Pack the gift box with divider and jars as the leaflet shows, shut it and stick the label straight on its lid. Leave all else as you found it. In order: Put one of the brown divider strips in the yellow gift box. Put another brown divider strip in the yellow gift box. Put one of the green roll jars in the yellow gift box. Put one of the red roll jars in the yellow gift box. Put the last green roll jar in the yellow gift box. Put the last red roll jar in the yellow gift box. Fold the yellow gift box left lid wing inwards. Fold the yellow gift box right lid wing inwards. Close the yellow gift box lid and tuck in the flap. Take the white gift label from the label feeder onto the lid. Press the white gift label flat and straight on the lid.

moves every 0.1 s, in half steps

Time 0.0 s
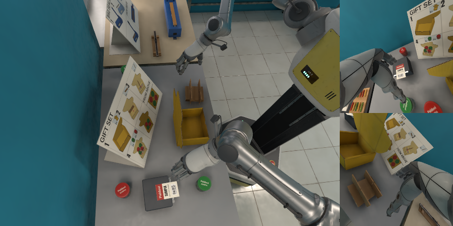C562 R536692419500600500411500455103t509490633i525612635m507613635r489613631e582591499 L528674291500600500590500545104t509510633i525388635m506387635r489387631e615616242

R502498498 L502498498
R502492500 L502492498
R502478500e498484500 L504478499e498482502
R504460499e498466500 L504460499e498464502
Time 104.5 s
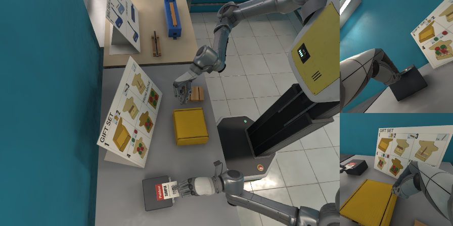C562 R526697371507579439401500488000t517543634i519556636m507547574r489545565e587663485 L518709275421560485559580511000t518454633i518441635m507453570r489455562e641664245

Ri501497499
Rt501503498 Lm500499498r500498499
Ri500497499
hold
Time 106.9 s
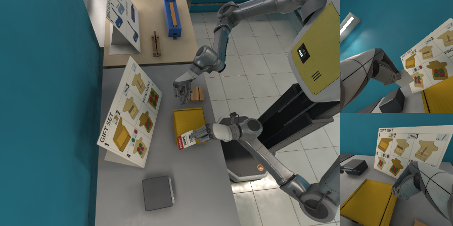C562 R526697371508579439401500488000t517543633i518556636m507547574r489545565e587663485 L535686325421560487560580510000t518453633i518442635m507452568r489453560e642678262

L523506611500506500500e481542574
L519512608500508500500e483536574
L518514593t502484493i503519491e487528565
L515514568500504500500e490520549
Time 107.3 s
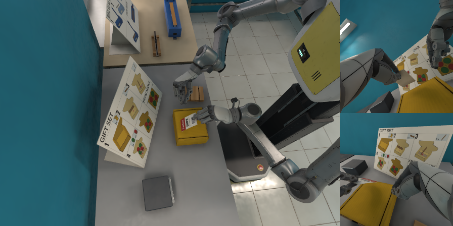C562 R526697371507579439401500488000t517543633i518556636m507547574r489545565e587663485 L538688346421560489560580508000t518453633i522443635m507452568r489453560e639686277

L510510541
L507506518
L504500503
Li497519491
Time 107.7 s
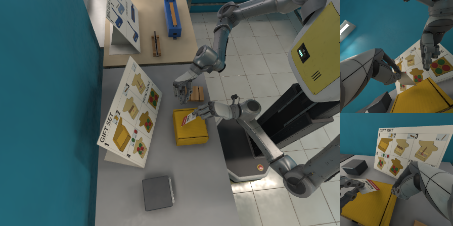C562 R526697371508579439401500488000t517543633i518556636m507547574r489545565e587663485 L539689349421560490560580507000t518453633i524443635m507452568r489453560e638688281

hold
hold
R502498500 Lt505484493
L501500496t505484493
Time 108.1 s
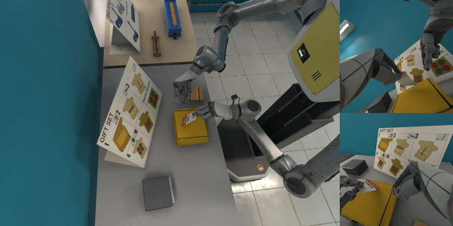C562 R526697371507579439401500488000t517543633i518556636m507547574r489545565e587663485 L539689349421560490560580507000t518453633i522443635m507452568r489453560e638688281

Lt505484493
Lt505484493i499519490
Lt505484493
Lt506484493
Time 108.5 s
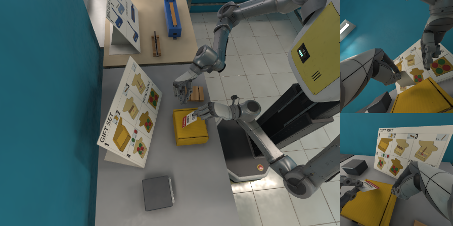C562 R526697371507579439401500488000t517543633i518556636m507547574r489545565e587663485 L539690349421560490560580507000t518453633i520443635m507452568r489453560e638688280

L502498498502498500500t506484493i501518491
Rt501504499 L502500498510490502500t506484493
L500500500520480504500t506484493i502517492
L498500502526474503500t507483493
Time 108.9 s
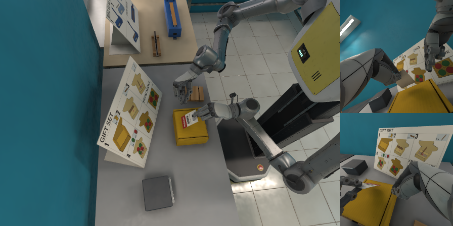C562 R526697371507579439401500488000t517543634i518556636m507547574r489545565e587663485 L539690349421560489558579520000t518454633i518443634m507452568r489453560e640689285

L498500502526472503500t507483493
L498502502526472503500t507483493
L498500502524472503500t507483493
L500500502516482501500t507483493
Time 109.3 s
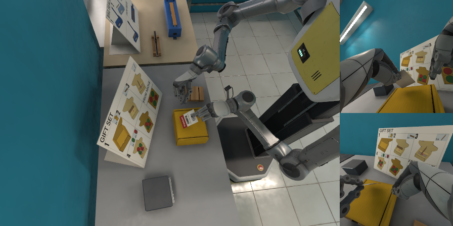C562 R526697371507579439401500488000t517543634i518556636m507547574r489545565e587663485 L538690349423561485550574544000t518454633i518443634m507452568r489453560e642693298

Lt507483493
Lt507483493
L503498496t507483493
Lt507483493e491498494
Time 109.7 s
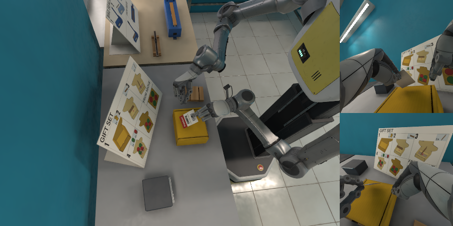C562 R526697371507579439401500488000t517543634i518556636m507547574r489545565e587663485 L538690349423562484550574545000t518454633i518443634m507452568r489453560e642693300

Lt507483493
L502498500496504501500t507483493
L502498498490512500500t507483493
L503498496484520499500t507483493
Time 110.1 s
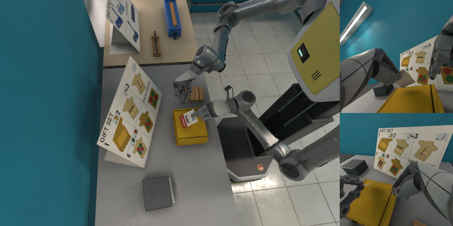C562 R525697372508579439401500488000t517543634i518556636m507547574r489545565e587663485 L538690349422561485552576539000t518454633i518443634m507452568r489453560e641693297

L503500495482522496500t507483493
L503498496482522498500t507483493
L501498496482522498500t507483493
L500498498486518499500t507483493
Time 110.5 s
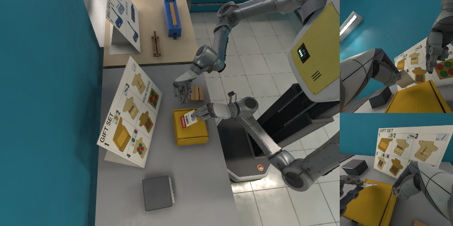C562 R526697371507579439401500488000t517543634i518556636m507547574r489545565e587663485 L538690349421561489558579520000t518454633i518443634m507452568r489453560e640690287

L502500498t507483493
L502500498498502500500t507483493
L502498500t507483493
Rt501503499 Lt507483493
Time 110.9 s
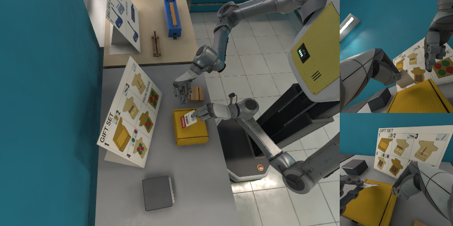C562 R526697371507579439401500488000t517543634i518556636m507547574r489545565e587663485 L538690349421561490559579518000t518454633i518443634m507452568r489453560e639689285

Lt507483493
L504508501500502500500t507483493
L504522501496506499500t507483493
R503498484 L508532502496508499500t507483493
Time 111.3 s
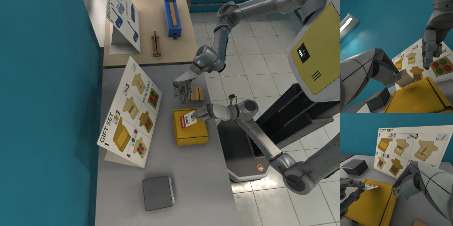C562 R526697371507579439401500488000t517543634i518556636m507547574r489545565e587663485 L538693349421561491559579515000t518454633i518443634m507452568r489453560e640689284

R502496458 L514532501t507483493
R505502434 L518530502t507483493e505500495
R508512420 L518528502t507483493e505500497
R514520421 L518526502t507483493
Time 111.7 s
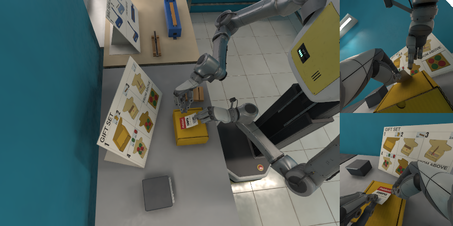C562 R526699358508579439401500487000t517543634i518556636m507547574r489545565e584668475 L541700350421561492559579514000t518454633i518443634m507452568r489453560e641689282

R515522427 L518528502t507483493
R515526448 L514520501t507483493
R510530471e504516470 L508510502t507483493
R504532491 Lt507483493
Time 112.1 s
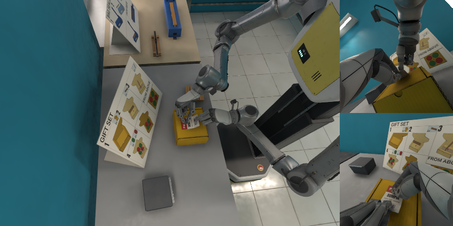C562 R528705349508579439401500488000t517543634i518556636m507547574r489545565e584674464 L543703350421561492560579514000t518454633i518443634m507452568r489453560e643689282

R500534500 Lt507483493
R502526502 Lt503491497i501509497
R504520503t503514495i503487494 Lt500499500i500501500
Rt505525490i505475488m500500499r500500499 Lt500501500i500499500
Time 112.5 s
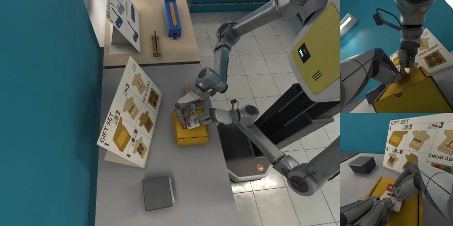C562 R529707349507578438401499487000t518545633i521555635m507547574r489545565e586675463 L543703350421561492559579514000t518455634i518442635m507452568r489453560e643689283

Rt506529487i505470484m500500497r500501497
Ri504470484m500500497 Lt500500499i500499499
Rm500500497r500501497 Lt500501500i500499500
Rt506529487m500501497 Lt500503500i500496500
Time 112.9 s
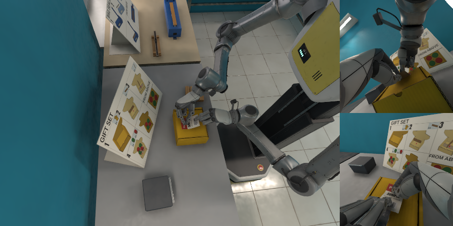C562 R528707349507578438401499487000t518545633i518554635m507547570r489546562e586675464 L543703350421561492560579514000t517457633i518441634m507452568r489453560e643689283

Rr500501498 Lt500504499
Rt504530486i506470484 Li500498500
Rt504530486 Lt500501499
Rt504530486
Rt504530486 Lt500499500
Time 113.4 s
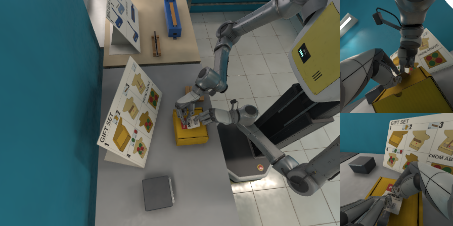C562 R529707349508578438401499487000t518545633i518555635m507548568r489547560e586675464 L543703350421561492560579514000t517461633i518438634m507452568r489453560e643689283

Rt503530486
Rt503530486 L502498498t500498500
Rt503530486
Rt503530486 L504498499t500498500
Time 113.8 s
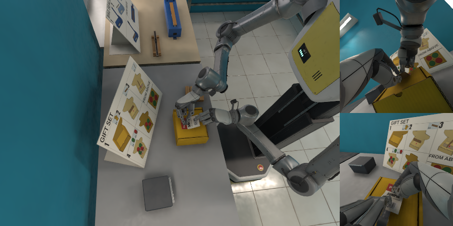C562 R528707349508578438401499487000t518546634i518555635m507548568r489547560e586675464 L543703350421561492560579514000t517460633i518438634m507452568r489453560e643689283

Rt503529486 L510498500t500498500
Rt503529486 L522496502
Rt503530486 L534496503
Rt503530486 L546494505t500501499i499498500m500501503r500501503
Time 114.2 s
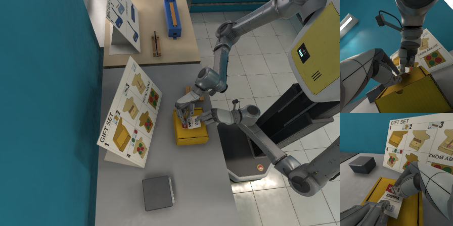C562 R528707349508578438401500487000t518545634i518555635m507548568r489547560e586675464 L545704350421561492560579514000t517461634i518438634m507452568r489453560e645689282

Rt503530486 L558490506t500502499i499496501m500500505r500503506
Rt503530486 L566484499t500503499m500501504r500503507e539496487
Rt503529486 L570480488t499506500i499494501m500501507r500501506e544492476
Rt503529486 L559476469t498509501i499492500r500500504e542484464
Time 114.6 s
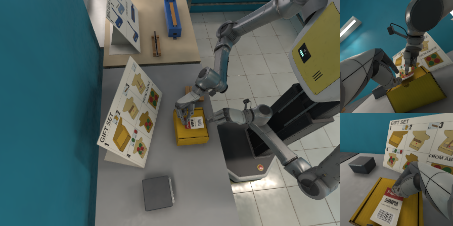C562 R528707348507578438401499487000t518547634i518556636m507548568r489547560e586675463 L559700349421561492560579514008t516466634i517432636m507454575r489456569e653689280

Rt503528486 L554470454m500500505r500500503e545478450
R502510502t503528486 L544468446e539472447
R502496502t503528486 L533470449m500500502e530474451
R514486503t503528486 L517478465t500501500e519480467
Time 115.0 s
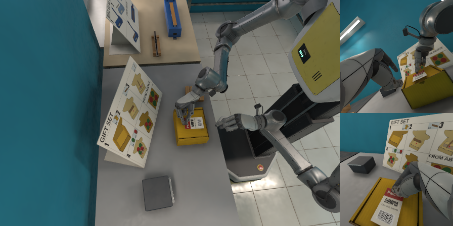C562 R528707348508579439401500488000t518546634i518556636m507548568r489547560e585675464 L567695340421561492560579514016t515472634i516427635m507453579r489456571e661683269

R538482506t503529486 L509488485e507490485
R545494509t504521491i505476489m500501497r499501498
R529518506500500500500t502512495i503485494
R510526502t501503498i502494498m500501497r500501498 L502500500
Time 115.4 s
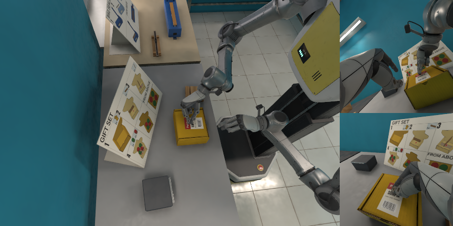C562 R535707350507579439401500488000t518546634i519556636m507549565r488547559e589676465 L568693338421561492560579514016t515472634i516427635m507453580r489456571e662682267

R500518498t500500499i500497499m500500501r500500501
R498504500t501505497i500492497m500499505r500498503
R500492500t504517493i503480491r500498504
R518484504t506528486i506470484
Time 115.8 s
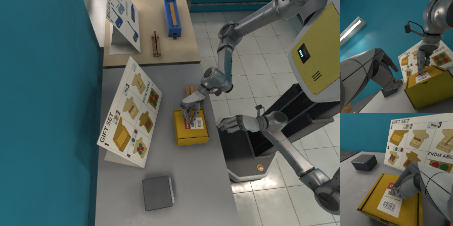C562 R535706349508579439401500488000t518544633i518555635m507548570r489545562e590677465 L568694337421561492560579514016t515472634i516427635m507453580r489456571e662682267

R545482507t506529486m499500500r500501500e516504511
R554496507m500500499e524508513
R534518505t506528487i506471484m500500498r500501498
R510526500i506470484
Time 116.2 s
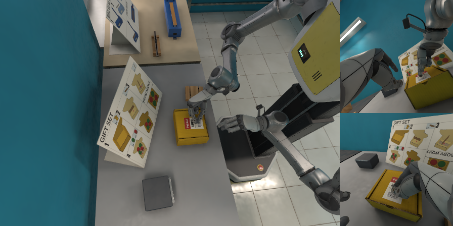C562 R542706350507579439401500488000t518545633i518555635m507548569r489547561e594678467 L568693338421561492560579514016t515472634i516427635m507453580r489456571e662682267

R500518500t506529487
Rt503530486i506470484
Rt504530486
Rt503530486
Rt503530486
Rt503530486
Rt503529486 L500500500
Rt503529486
Rt503529486 L500500500
Rt503529486
Rt503529486
R500506500t503529486
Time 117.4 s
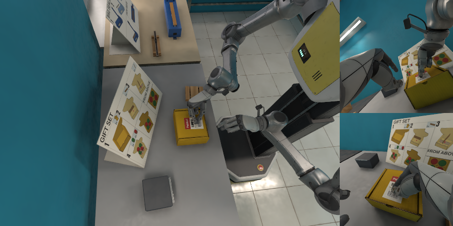C562 R542707350508579439401500488000t518546634i518555635m507548568r489547560e594678467 L568694338421561492560579514016t515472634i516427635m507453580r489456571e662682267

R500490500t502519492i504480491m500500502r500499502
R500472502t499498498i500502498m500498507r500499506
R503458507t497484500i498517500m500499508r501497508
R509458518t497483501i498517500m500500507r501497508
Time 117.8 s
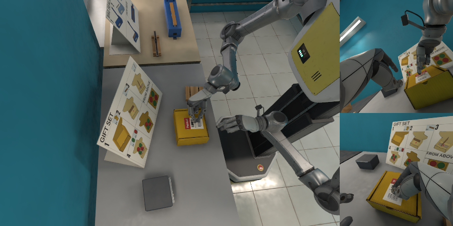C562 R542704350508579439401500488000t518544633i518557635m507547573r489545564e593678467 L567694337421561492560579514016t515472634i516427635m507453580r489456571e662682267

R514454531i499514501m500500502r500499505e491480533
R518450542m500500502e493474544
R521456547i500502500m500500502
R523466549
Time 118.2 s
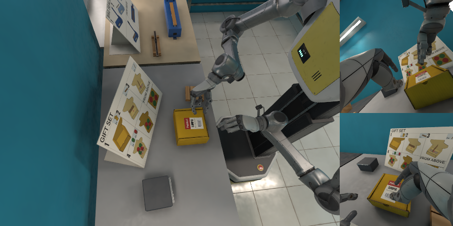C562 R545695357507579439401500488015t515528634i517573636m507547578r489544571e593673475 L568694338421561492560579514016t515472634i516427635m507453580r489456571e662682267

R528470553m500500502
R533472558
R529476551
R521482537
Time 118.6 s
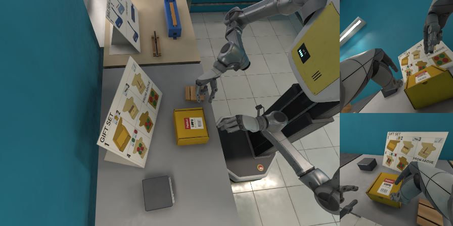C562 R550689368507579439401500488016t515528634i517574635m507547580r489544571e598669486 L568694338421561492560579514016t515472634i516427635m507453580r489456571e662682267

R511490516
R505498505
hold
hold
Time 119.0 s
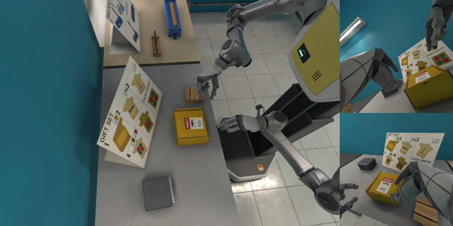C562 R552687372508579439401500488016t515528634i517574635m507547580r489544571e599668488 L568694338421561492560579514016t515472634i516427635m507453580r489456571e662682267

hold
hold
hold
R502500498
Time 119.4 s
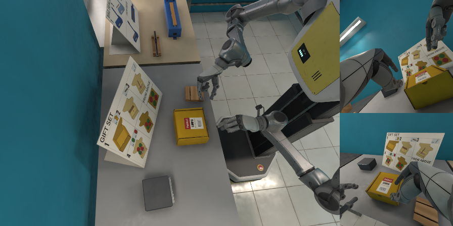C562 R552687372508579439401500488016t515528634i517574635m507547580r489544571e599668488 L568694338421561492560579514016t515472634i516427635m507453580r489456571e662682267

hold
hold
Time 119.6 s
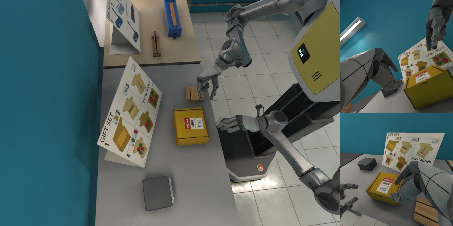C562 R552687372508579439401500488016t515528634i517574635m507547580r489544571e599668488 L568694338421561492560579514016t515472634i516427635m507453580r489456571e662682267

hold
hold
hold
hold
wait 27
done
